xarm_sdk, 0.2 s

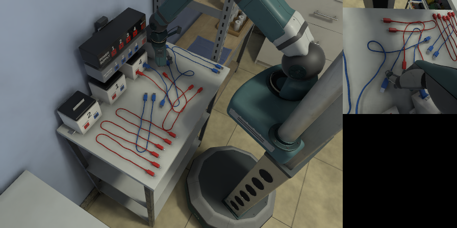R 573 135 34, 47 -38 -80, -63 50 -60, 0, tips 59 53 111, 20 46 120, 5 40 64. Base. Camera -109 656 841, 42 -38 -82, -61 -79 5
arm.set_servo_cartesian([572.9, 135.3, 33.8, -143.1, -0.1, -128.6])
arm.set_gripper_position(0)
arm.move_thumb(59.4, 53.4, 110.7)
arm.move_index(20.3, 45.6, 119.6)
arm.move_middle(5.4, 40.0, 63.9)
base.move(0.0, 0.0, 0.0)

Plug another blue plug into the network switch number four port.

arm.set_servo_cartesian([579.1, 127.1, 21.7, -143.1, -0.1, -116.6])
arm.move_thumb(58.4, 54.3, 110.7)
arm.move_index(20.4, 45.6, 119.6)
arm.move_middle(5.4, 40.3, 64.4)
base.move(0.1, 0.0, 0.0)
